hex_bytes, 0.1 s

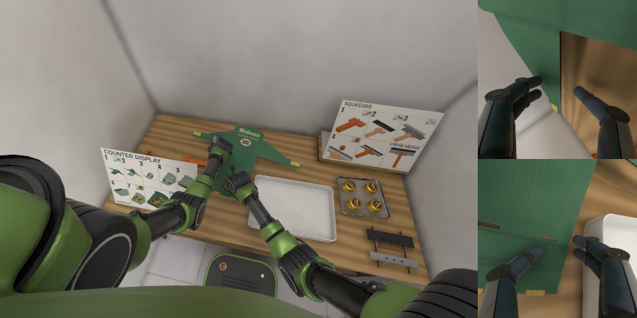R 11 892 405, 34 86 38, 94 -34 -6, 46, tips 0 -31 145, 12 32 147, -12 32 147. L -138 861 649, -19 49 85, -33 79 -52, 48, tips 0 34 146, 12 -32 147, -12 -32 147. Base. Head 12 58. Camera 922, 0 85 53, 100 0 0

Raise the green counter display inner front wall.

80080080080080080096F8008008008008008008008008008127BA82E8008008009DF800800800800800800800800800800800800800800
